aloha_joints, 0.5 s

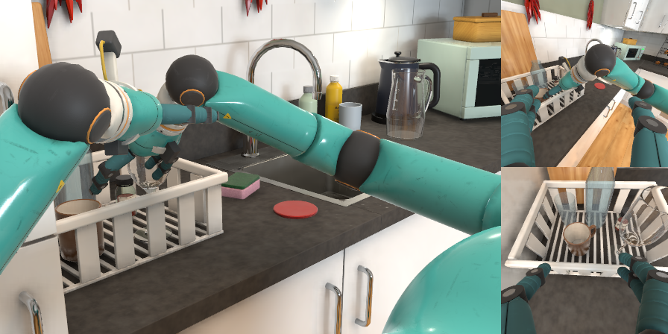R joints 115 32 -46 79 -133 97 -37, 680 1 172, 68 5 -73, 9 -100 2, 100, tips 0 -59 146, 12 57 146, -12 57 146. L joints 85 70 -3 128 -94 66 -59, 475 95 315, 60 -76 -26, -78 -63 6, 126, tips 0 75 145, 12 -74 147, -12 -74 147. Torso joints 386. Camera -115 504 471, 68 -67 -29, -70 -71 -1
[1.484, 1.219, -0.052, 2.226, -1.644, 1.157, -1.030, 1.00, 0.000, 0.075, 0.145, 0.012, -0.074, 0.147, -0.012, -0.074, 0.147, 2.004, 0.562, -0.800, 1.383, -2.329, 1.687, -0.645, 0.79, 0.000, -0.059, 0.146, 0.012, 0.057, 0.146, -0.012, 0.057, 0.146, 0.386]

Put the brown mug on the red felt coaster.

[1.482, 1.218, -0.052, 2.226, -1.644, 1.156, -1.032, 1.00, 0.000, 0.075, 0.145, 0.012, -0.074, 0.147, -0.012, -0.074, 0.147, 2.109, 0.395, -0.833, 0.920, -2.342, 1.498, -0.799, 0.79, 0.000, -0.060, 0.146, 0.012, 0.058, 0.146, -0.012, 0.058, 0.146, 0.386]
